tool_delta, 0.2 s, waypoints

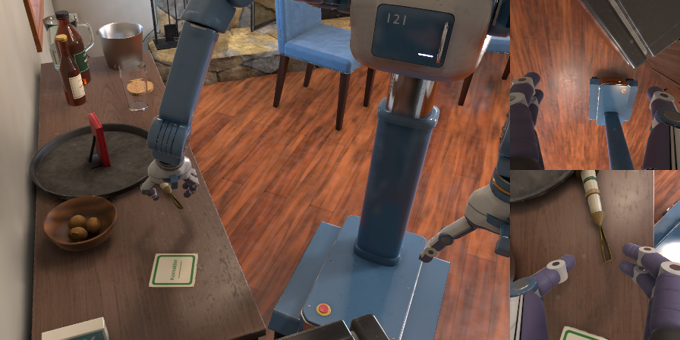R -197 717 875, -15 91 39, 94 0 35, 56, tips 0 -33 145, 12 41 147, -12 38 146. L 326 526 467, 0 100 0, -90 0 44, 126, tips 0 75 145, 12 -74 147, -12 -74 147. Camera 781, 0 60 80, 100 0 0

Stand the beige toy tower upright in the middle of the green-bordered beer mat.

R544499492503501492501t500497500i500495500m500497500 L500500500500500500500
